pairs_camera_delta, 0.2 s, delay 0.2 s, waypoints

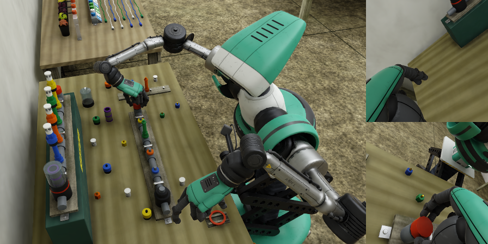R -193 -77 1475, 5 73 68, 100 -1 -6, 31, tips 15 22 124, 24 68 125, 6 68 125, -10 40 66, -22 39 59. L 42 215 853, 1 75 67, 96 -18 19, 96, tips 15 12 123, 24 -105 124, 6 -106 125, -10 -40 66, -21 -39 59. Base. Camera 1001, -1 -75 -67

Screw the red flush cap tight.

R: position x=+0 y=+1 z=+1 rotation rx=+0.5 ry=+31.0 rz=+27.7 grip=-1 thumb thumb_x=+0 thumb_y=-1 thumb_z=+0 index index_x=-1 index_y=-1 index_z=+0 middle middle_x=+1 middle_y=-2 middle_z=+0 ring ring_x=+0 ring_y=+0 ring_z=+0 little little_x=+0 little_y=-1 little_z=+0 | L: position x=+0 y=+0 z=+0 thumb thumb_x=+0 thumb_y=+0 thumb_z=+0 index index_x=-1 index_y=+0 index_z=+0 middle middle_x=+0 middle_y=+0 middle_z=+0 ring ring_x=+0 ring_y=+0 ring_z=+0 little little_x=+0 little_y=+0 little_z=+0 | base forward=+0 left=+0 turn_left=+0.0
